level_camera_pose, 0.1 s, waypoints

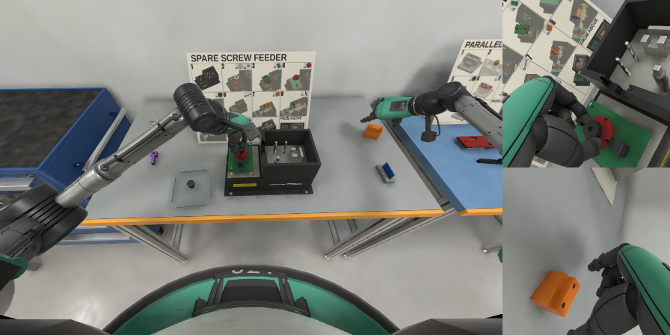R 477 444 538, 32 82 47, -91 12 40, 63, tips 15 -7 124, 15 100 126, 6 43 74, -10 40 66, -21 39 59. L -33 383 356, 0 100 2, -48 1 -88, 10, tips 16 -29 124, 15 -63 126, 6 -44 73, -10 -42 64, -21 -40 58. Base. Head 0 52. Camera 1414, 0 80 60, 100 0 0
R619611385532582547409512540063t500500500i500500500m500500500r500500500l500500500 L492596339500600502452501412010t500500500i500500500m500500500r500500500l500500500 B500500500 E500500

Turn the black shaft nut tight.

Rt499500500i500499500m500500499l500500499 L492596339500600502451501413000t498491498i502510498r500500499 B500500501
